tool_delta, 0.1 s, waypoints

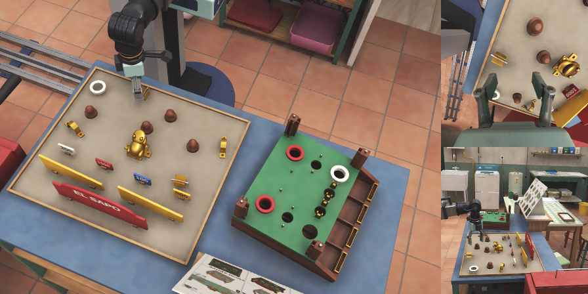R -200 1036 804, 1 100 0, 16 0 -99, 68. Base. Camera 1147, 3 86 50, 100 -4 0

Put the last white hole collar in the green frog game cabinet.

R416444527501499501500
